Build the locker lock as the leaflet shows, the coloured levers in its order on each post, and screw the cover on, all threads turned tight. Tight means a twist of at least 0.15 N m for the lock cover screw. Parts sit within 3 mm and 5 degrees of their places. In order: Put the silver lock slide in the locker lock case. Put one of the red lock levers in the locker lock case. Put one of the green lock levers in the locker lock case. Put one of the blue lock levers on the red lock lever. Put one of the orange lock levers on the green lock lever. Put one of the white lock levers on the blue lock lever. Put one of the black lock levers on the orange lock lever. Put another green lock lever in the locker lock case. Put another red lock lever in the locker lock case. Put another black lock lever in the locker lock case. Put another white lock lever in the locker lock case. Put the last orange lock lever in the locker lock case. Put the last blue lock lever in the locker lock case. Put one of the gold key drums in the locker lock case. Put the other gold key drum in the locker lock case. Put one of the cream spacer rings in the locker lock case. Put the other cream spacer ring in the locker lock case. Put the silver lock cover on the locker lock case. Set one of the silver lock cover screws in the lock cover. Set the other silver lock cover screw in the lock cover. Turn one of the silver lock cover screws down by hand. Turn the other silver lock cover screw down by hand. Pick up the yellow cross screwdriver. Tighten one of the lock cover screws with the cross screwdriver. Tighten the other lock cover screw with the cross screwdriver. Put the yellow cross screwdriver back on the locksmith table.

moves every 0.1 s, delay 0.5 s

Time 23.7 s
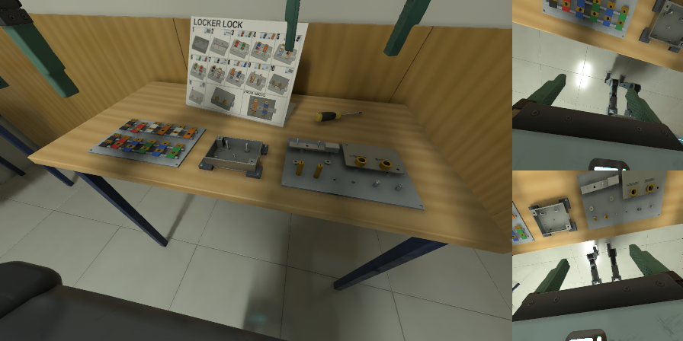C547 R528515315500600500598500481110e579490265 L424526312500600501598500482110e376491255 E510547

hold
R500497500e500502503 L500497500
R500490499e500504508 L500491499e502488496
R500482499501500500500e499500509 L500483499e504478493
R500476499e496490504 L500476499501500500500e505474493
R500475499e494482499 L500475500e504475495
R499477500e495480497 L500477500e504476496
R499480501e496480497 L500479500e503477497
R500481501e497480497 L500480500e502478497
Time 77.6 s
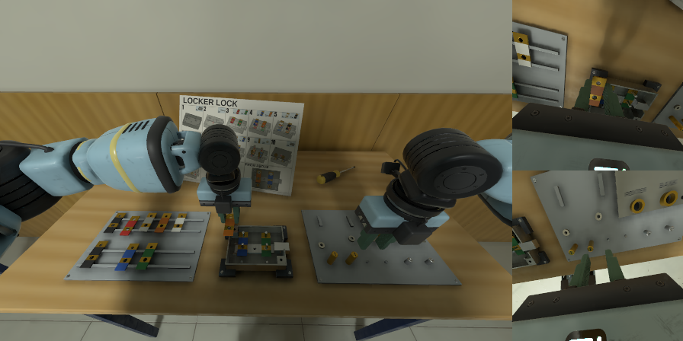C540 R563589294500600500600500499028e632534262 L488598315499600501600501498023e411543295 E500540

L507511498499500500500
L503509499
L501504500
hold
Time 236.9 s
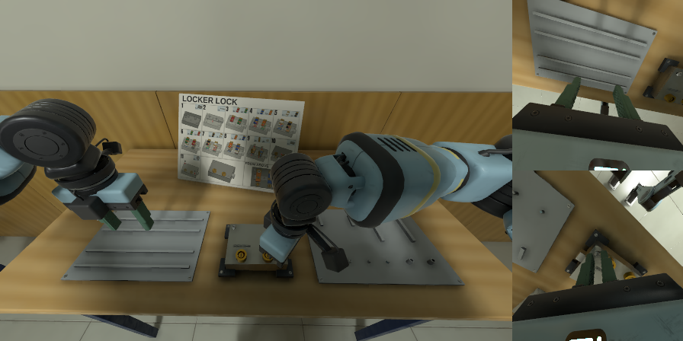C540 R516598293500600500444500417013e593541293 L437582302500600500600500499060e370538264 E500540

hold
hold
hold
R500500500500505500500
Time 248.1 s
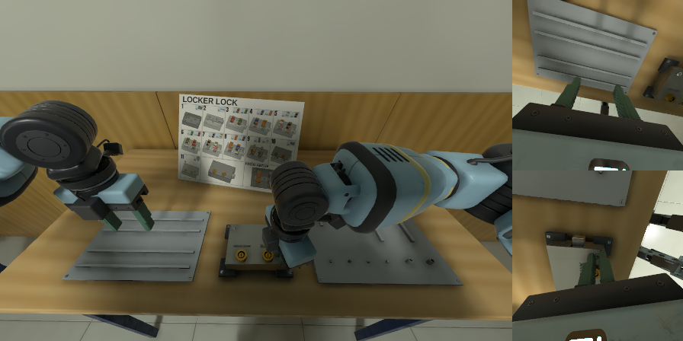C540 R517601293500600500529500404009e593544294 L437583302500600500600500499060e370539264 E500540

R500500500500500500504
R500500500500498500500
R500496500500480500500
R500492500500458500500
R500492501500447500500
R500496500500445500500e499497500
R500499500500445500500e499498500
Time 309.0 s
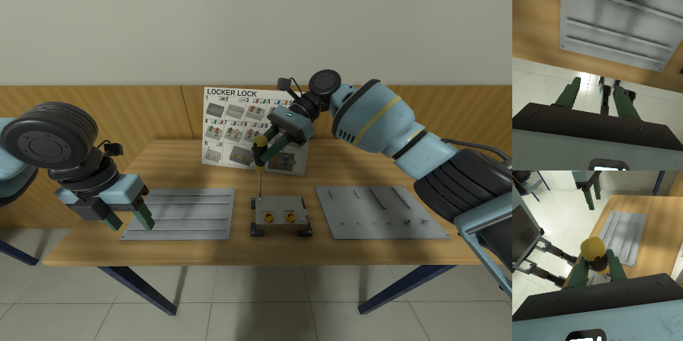C540 R503562337428556459451500587033e584549296 L437583302500600500600500499060e370539264 E500540

R501500500
R500501500
R500502501500504500500
R500502501500512500500
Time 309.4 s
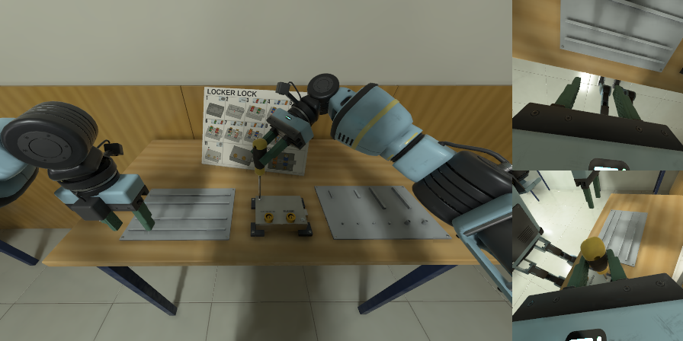C540 R503563337428556459451500587033e584550296 L437583302500600500600500499060e370539264 E500540

R500503501501517500500
R500503502501519500500
R500503502500519499500
R500504502500519499500
R500504502500519499500
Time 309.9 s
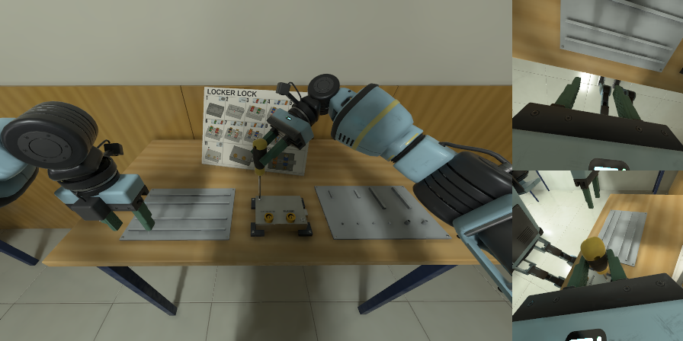C540 R503563337427556461453500588033e585550296 L437583302500600500600500499060e370539264 E500540

R500504502500519499500
R500504502500519499500
R500504502499518499500
R501505502499518499500
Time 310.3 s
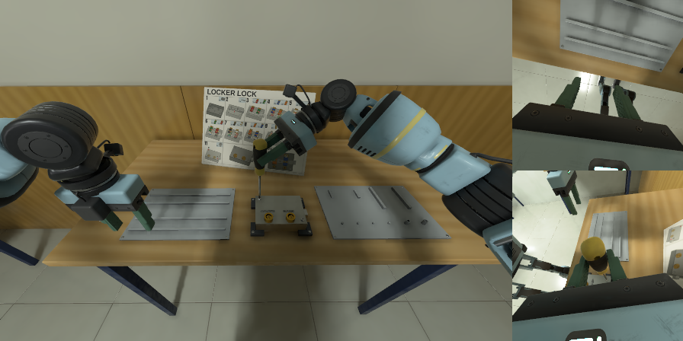C540 R503563338418555485482500598033e600553291 L437583302500600500600500499060e370539264 E500540

R501504502499519499500
R501504502499519498500
R500504501499519498500
R501504501499519499500
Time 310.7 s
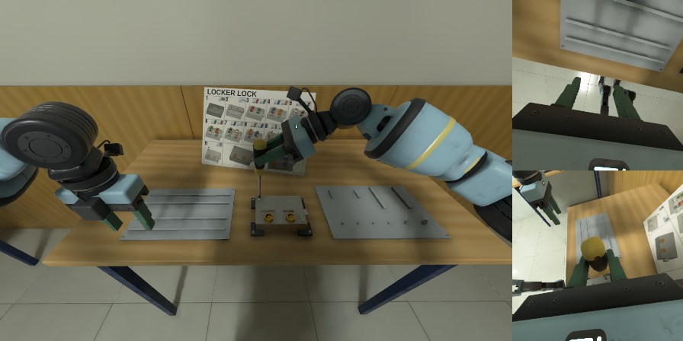C540 R503563338417555507507499600033e606552287 L437583302500600500600500499060e370539264 E500540

R502504501499519499500
R501504502498519499500
R501505502498519499500
R502505501498520499500
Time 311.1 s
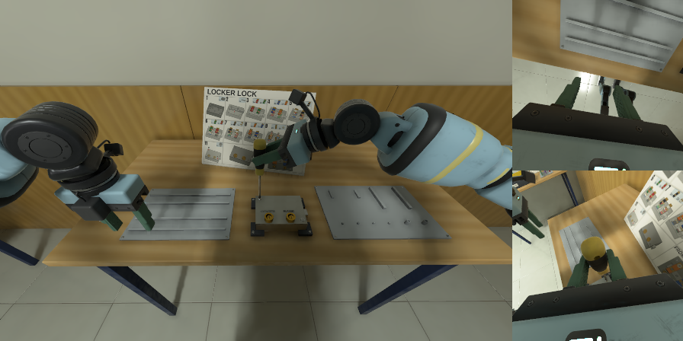C540 R503563339423555532538499592033e612545284 L437583302500600500600500499060e370539264 E500540

R502505501498521500500
R502504502498521500500
R502505502498520500500
R502504501498520500500
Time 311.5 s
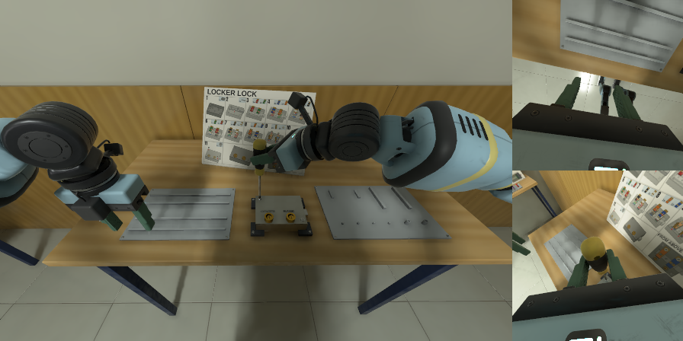C540 R503563339433555550559499581033e611543284 L437583302500600500600500499060e370539264 E500540

R502504501498521500500
R501504501498518500500
R501504501499513500500
R501504501499510501500
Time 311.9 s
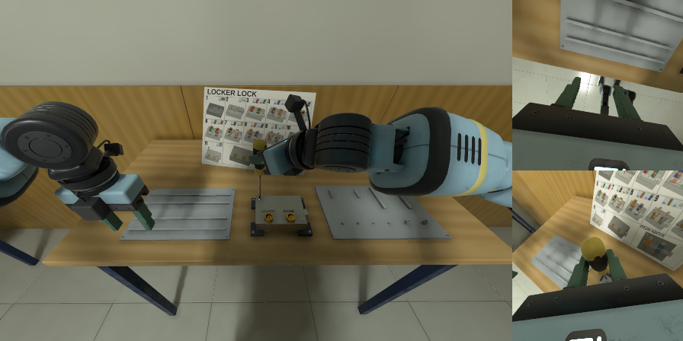C540 R504563340452555568581499558033e604543289 L437583302500600500600500499060e370539264 E500540

R501504501498509501500
R501504501498509500500
R500500500500499500500
hold
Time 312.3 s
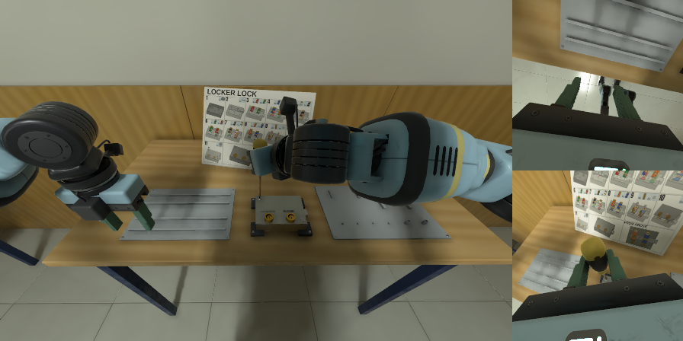C540 R504563340468555577592499539033e598542292 L437583302500600500600500499060e370539264 E500540

hold
hold
hold
R500493500
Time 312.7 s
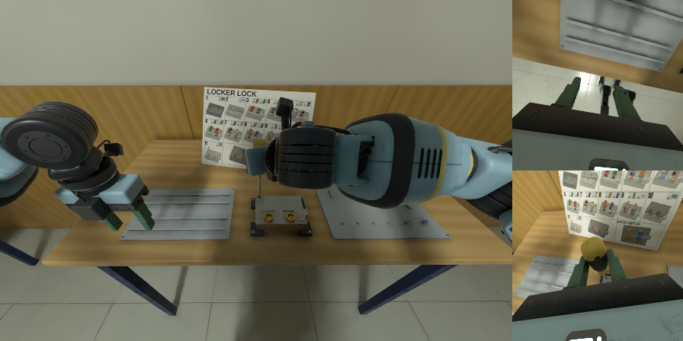C540 R505563340477555580596499528033e593542293 L437583302500600500600500499060e370539264 E500540

R500486501
R502486501499498500500
R504490501498497499500
R508495503496494497500
